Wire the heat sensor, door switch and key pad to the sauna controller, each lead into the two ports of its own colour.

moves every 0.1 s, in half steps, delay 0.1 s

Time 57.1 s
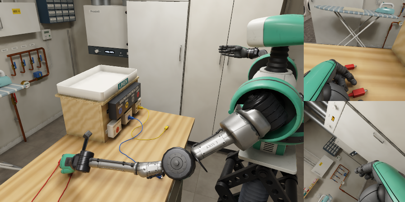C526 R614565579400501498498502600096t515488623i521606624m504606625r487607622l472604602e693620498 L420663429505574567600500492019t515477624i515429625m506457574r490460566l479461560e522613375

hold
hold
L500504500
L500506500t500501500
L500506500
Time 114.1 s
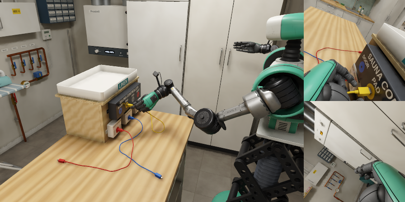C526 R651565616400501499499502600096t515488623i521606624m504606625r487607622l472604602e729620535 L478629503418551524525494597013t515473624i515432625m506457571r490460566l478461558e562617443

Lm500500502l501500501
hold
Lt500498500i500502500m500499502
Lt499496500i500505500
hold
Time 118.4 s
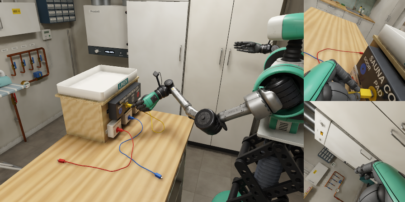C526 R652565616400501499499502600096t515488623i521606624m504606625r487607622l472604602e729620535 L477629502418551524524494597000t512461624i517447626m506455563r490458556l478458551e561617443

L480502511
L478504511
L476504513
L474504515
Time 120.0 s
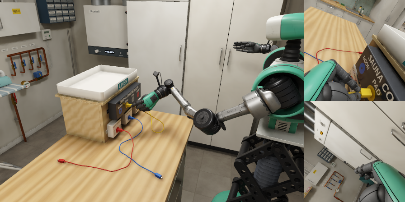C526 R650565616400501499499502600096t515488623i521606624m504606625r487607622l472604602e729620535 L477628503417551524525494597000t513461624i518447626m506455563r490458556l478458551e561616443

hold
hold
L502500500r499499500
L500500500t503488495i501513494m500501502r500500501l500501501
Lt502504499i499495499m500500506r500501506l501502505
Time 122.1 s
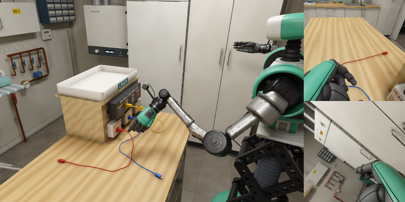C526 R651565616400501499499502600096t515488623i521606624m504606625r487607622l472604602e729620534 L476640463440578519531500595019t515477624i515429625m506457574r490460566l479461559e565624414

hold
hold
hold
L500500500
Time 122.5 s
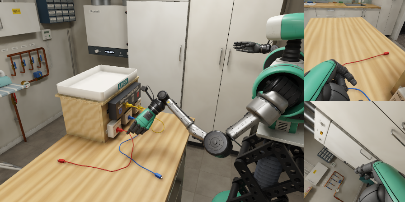C526 R651565616400501499499502600096t515488623i521606624m504606625r487607622l472604602e729620534 L476640462440578519530500595019t515477624i515429625m506457574r490460566l479461559e565624414

B503506500
B508517500
B514529500
B520539501
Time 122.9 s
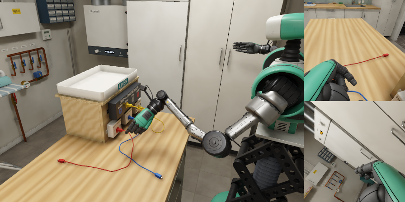C526 R648566615400501499499502600096t515488623i521606624m504606625r487607622l472604602e726620533 L473639460440577519530501595019t515477624i515429625m506457574r490460566l479461559e562624412

B524548501
B527553500
B528556500
B528556501
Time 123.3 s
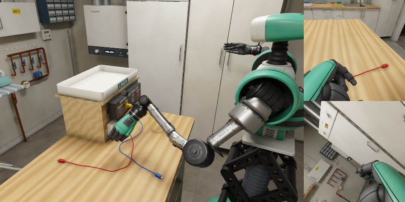C526 R623565599400501499499502600096t515488623i521606624m504606625r487607622l472604602e702620518 L449640444440578519530500595019t515477624i515429625m506457574r490460566l479461559e538624397

B526553501
B524548500
B521541500
B516531500
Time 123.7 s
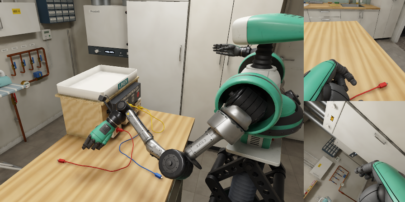C526 R602565586400502499499502600096t515488623i521606624m504606625r487607622l472604602e682620505 L428641431440578519530500595019t515477624i515429625m506457574r490460566l479461559e518624384

B510520500
hold
hold
hold
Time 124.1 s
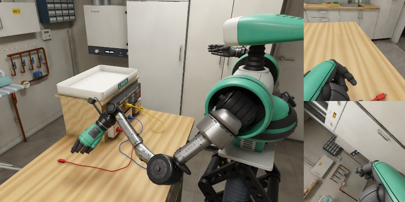C526 R597565583400502499499502600096t515488623i521606624m504606625r487607622l472604602e677620502 L423641428440578519530500595019t515477624i515429625m506457574r490460566l479461559e513624381

hold
hold
hold
L488510504
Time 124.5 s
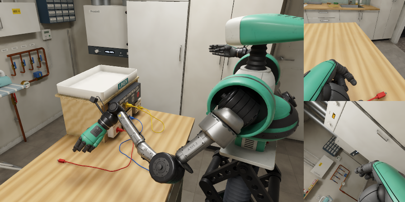C526 R598565583400501499499502600096t515488623i521606624m504606625r487607622l472604602e677620502 L424641428440578519530500595019t515477624i515429625m506457574r490460566l479461559e514624381

L480516513
L467524521
L461528523500502500500
L466524517
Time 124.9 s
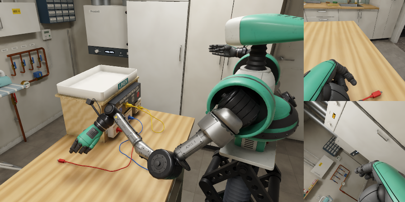C526 R599565584400501499499502600096t515488623i521606624m504606625r487607622l472604602e677620502 L419645431440578519530500595019t515477624i515429625m506457574r490460566l479461559e512623385

L478516511
L490508506
hold
hold
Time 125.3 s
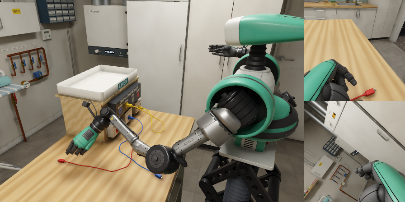C526 R599565584400501499499502600096t515488623i521606624m504606625r487607622l472604602e677620502 L415648434440578519531500595019t515477624i515429625m506457574r490460566l479461559e511622390

hold
L488508500500498500500
L474520499500496500500
L462530501500492500500
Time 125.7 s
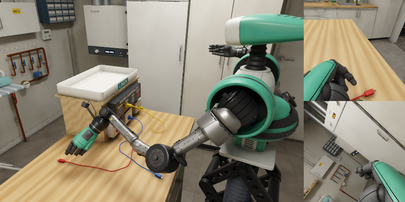C526 R599565583400501499499502600096t515488623i521606624m504606625r487607622l472604602e677620502 L413649434440578519530500595019t515477624i515429625m506457574r490460566l479461559e511622390

L456536503500490500500
L460540503500492500500
L470540501500494500500
L482538500
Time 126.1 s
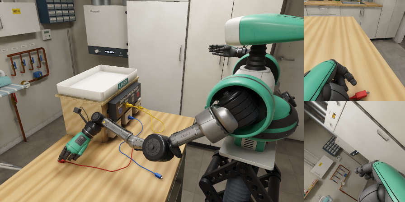C526 R599565584400501499499502600096t515488623i521606624m504606625r487607622l472604602e677620502 L404657434439578515524500597019t515477624i515429625m506457574r490460566l479461559e508618399

L492532500
L496522500
L498514502
hold
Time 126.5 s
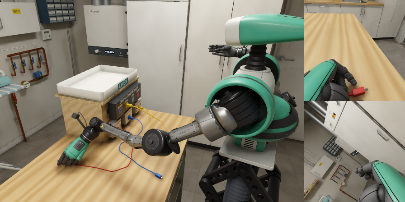C526 R599565584400501499499502600096t515488623i521606624m504606625r487607622l472604602e677620502 L402663434439578515523500597019t515477624i515429625m506456574r490460566l479461559e507616405

hold
hold
L502500500t500498500i500502500
L502496500t500496500i500504500
Li500505500
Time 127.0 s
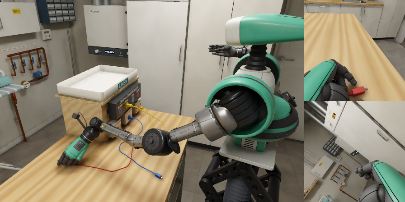C526 R599565584400501499499502600096t515488623i521606624m504606625r487607622l472604602e677620502 L402663434439578515523500597019t515477624i515429625m506456574r490460566l479461559e507616405

Lt500496500i500505500
Lt499497500i500505500
Lt499497500i500505500
Lt499497500i500505500
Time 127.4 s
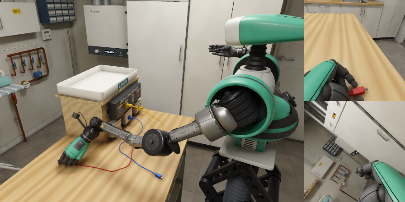C526 R599565584400501499499502600096t515488623i521606624m504606625r487607622l472604602e677620502 L403663434439578515523500597010t515472624i515435625m506456574r490460566l479461559e507616404

Lt500497500i500505500
Lt500497500i500505500
L502498500t500496500i500505500
L502486500i501505500
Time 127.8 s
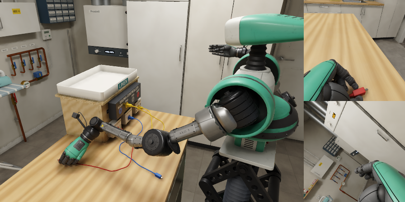C526 R599565584400501499499502600096t515488623i521606624m504606625r487607622l472604602e677620502 L403663434439578515523500597004t515468624i516441626m506456574r490460566l479461559e507616404

L500472500t501500500i500502500
L500452500t501490497i502511496m500500499r500499499l500499499
L502432500t503480492i504521490m500500497r500500497l500500498e493492478
L514412500500504500500t503472488i505526486l501500497e491496466
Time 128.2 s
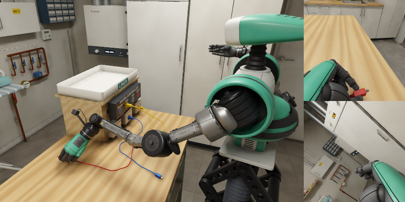C526 R599565584400501499499502600096t515488623i521606624m504606625r487607622l472604602e677620502 L403655434439578515523500597002t515467624i516444626m506456574r490460565l479461559e506615401

L530402503500506500500i505525487m500500497r500500497l501500497
L556412505500506500500t503473489m500500497r500500497
L576424508500506500500i505526487m500500497r500500497l500500498
L592440510500506500500m500500497r500500497l500500498
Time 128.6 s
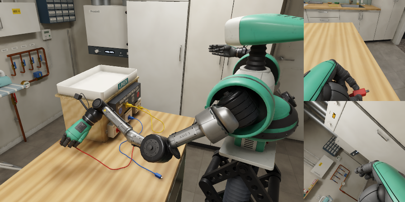C526 R599565584400501499499502600096t515488623i521606624m504606625r487607622l472604602e677620502 L409638435439578517526500596001t515466624i517444625m507456570r491460562l479461556e507617395

L600448515500506500500
L602454519500506500500i505525488m500500497r499499497l500499498e515516476
L597458523500506498500
L585464532500508498500e525528525
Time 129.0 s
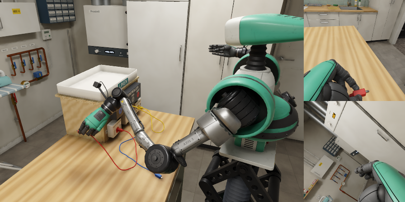C526 R599565584400501499499502600096t515488623i521606624m504606625r487607622l472604602e677620502 L430626438440577520531500595001t514466624i516444625m507456567r491460559l479461554e510621388

L571470538500506500500t505474489i505526487m500500497r500499499l500499498e556554573
L563472538500504500500e574558598
L561474542e572540596
L557476545498502500500m500499499r500499499l500499499e560520586
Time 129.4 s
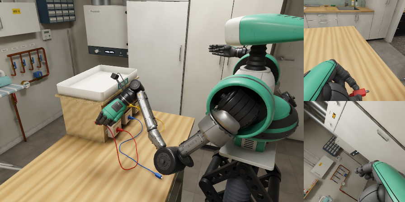C526 R599565583400501499499502600096t515488623i521606624m504606625r487607622l472604602e677620502 L446619446441578523536499593001t514466624i516444625m507456564r490459557l478459552e520630400

L541482537e542508563
L525490523e527504539
L510496510
hold
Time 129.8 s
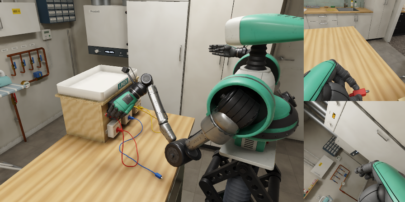C526 R599565584400501499499502600096t515488623i521606624m504606625r487607622l472604602e677620502 L455615453442578523537500593001t515466624i517444625m507455563r490458556l478458551e530633414

hold
hold
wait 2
L502500502
hold
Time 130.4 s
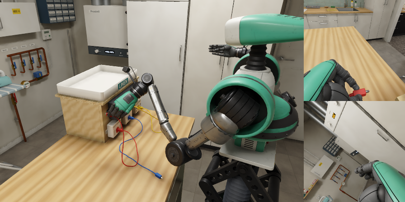C526 R599565584400501499499502600096t515488623i521606624m504606625r487607622l472604602e677620502 L456615454442578523536500593001t515466624i517444625m507455563r490458556l478458551e530633414

hold
hold
B499498500
B498494500
B498489500
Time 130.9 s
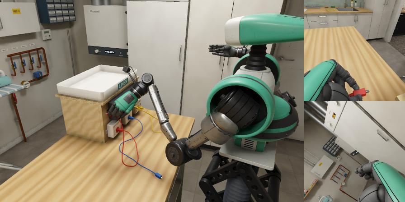C526 R599565584400501499499502600096t515488623i521606624m504606625r487607622l472604602e677620502 L456615454442578523536500593001t515466624i517444625m507455563r490458556l478458551e530633414

Lt506474489r500499500 B497484500
B495479500
B494474499
B493469499
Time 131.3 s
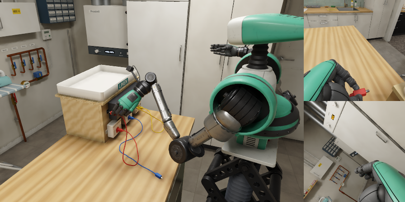C526 R603565588400501499499502600096t515488623i521606624m504606625r487607622l472604602e682620507 L460615459442578523537500593001t516466624i517444625m507455563r490457556l478458551e535633419

B492465500
B491462500
B491459500
B491456499
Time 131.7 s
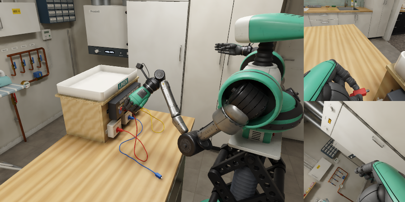C526 R614565599400501499499502600096t515488623i521606624m504606625r487607622l472604602e693620518 L471615470442578523537500593001t516466624i517444625m507455563r490457556l478458551e545633430

B490454499
B489453499
B489452500
B489452500
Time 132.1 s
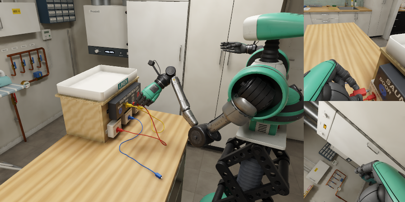C526 R628565614400501499499502600096t515488623i521606624m504606625r487607622l472604602e707620532 L485615485442578523537500593001t516466624i517444625m507455563r490457556l478458551e559633445

B489452500
B490453499
B490455499
B491458500
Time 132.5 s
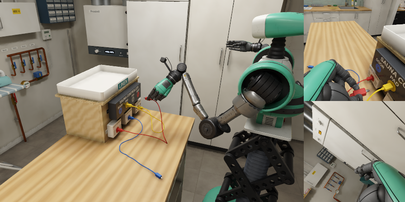C526 R643565629400501500500502600096t515488623i521606624m504606625r487607622l472604602e721620547 L500615500442578523537500593001t516466624i517444625m507455563r490457556l478458551e574633460

B491461500
B492464500
B492467499
B494471499
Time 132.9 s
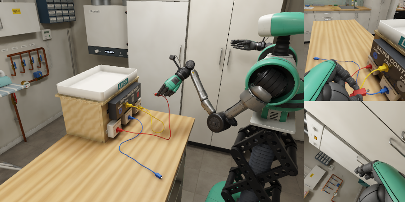C526 R657565643400501500500502600096t515488623i521606624m504606625r487607622l472604602e736620562 L513615514442578523537500593001t516466624i517444625m507455563r490457556l478458551e588633476

B495476500
B496481500
B497487500
B498492500
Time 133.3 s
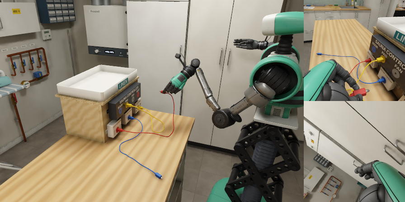C526 R664565651400501500500502600096t515488623i521606624m504606625r487607622l472604602e742620569 L520615522442578523537500593001t516466624i517444625m507455563r490457556l478458551e594633482

hold
hold
hold
hold
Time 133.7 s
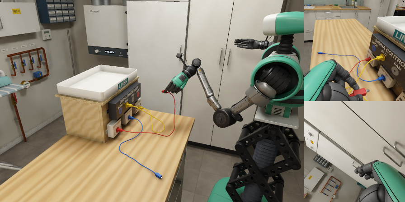C526 R665565651400501500500502600096t515488623i521606624m504606625r487607622l472604602e743620569 L521615523442578523537500593001t516466624i517444625m507455563r490457556l478458551e595633483

hold
L500500502
L490506506
L474514513
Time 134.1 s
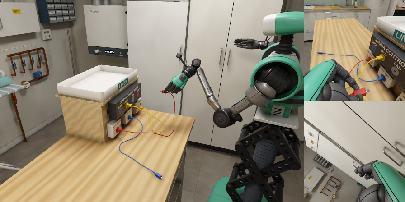C526 R665565651400501500500502600096t515488623i521606624m504606625r487607622l472604602e743620569 L521615523442578523537500593001t516466624i517444625m507455563r490457556l478458551e595633483

L455524525
L441532532
L441532532
L449526529
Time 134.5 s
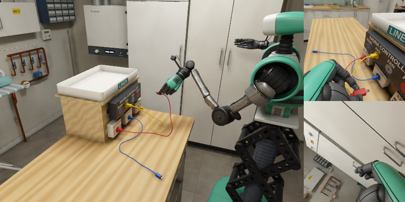C526 R665565651400501500500502600096t515488623i521606624m504606625r487607622l472604602e743620569 L510621528442578523537500593001t516466624i517444625m507455563r490457556l478458551e592630487

L463520519
L478512511
L490504506
hold
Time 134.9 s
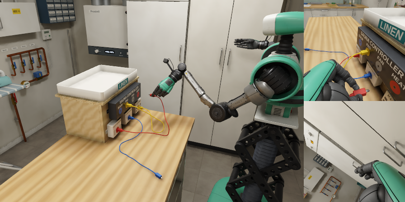C526 R665565651400501500500502600096t515488623i521606624m504606625r487607622l472604602e743620569 L504625532442578523537500593001t516466624i517444625m507455563r490457556l478458551e591628488

hold
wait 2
L498500498
hold
L498500498500498500500
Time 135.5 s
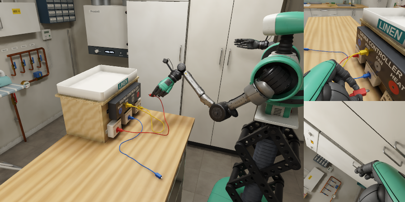C526 R665565651400501500500502600096t515488623i521606624m504606625r487607622l472604602e743620569 L503625532442578523537500593001t516466624i517444625m507455563r490457556l478458551e591628488

hold
L500498500
hold
L494500504
L484504512e484488502
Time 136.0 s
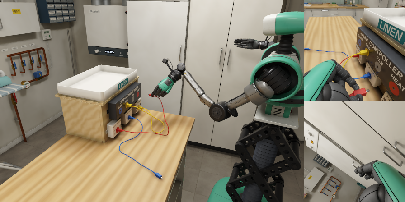C526 R665565651400501500500502600096t515488623i521606624m504606625r487607622l472604602e743620569 L503625532442578523536500593001t516466624i517444625m507455563r490457556l478458551e591627489

L471506519500498500500e470476501
L461508525500496498500e466464511
L459508525500496498500
L463506521
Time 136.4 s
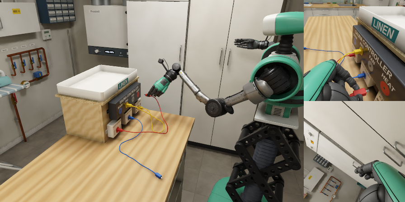C526 R665565651400501500500502600096t515488623i521606624m504606625r487607622l472604602e743620569 L495627537442578521534500594001t516466624i517444625m507455563r490457556l478458551e584620491

L472502515500498500500e478470509
L482500510e478476499
L488498504
hold
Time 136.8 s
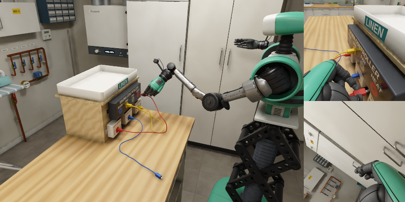C526 R665565651400501500500502600096t515488623i521606624m504606625r487607622l472604602e743620569 L490627539441578520533500594001t516466624i517444625m507455563r490457556l478458551e580615493

hold
hold
hold
L494502498496500492500
L488504498494500486500
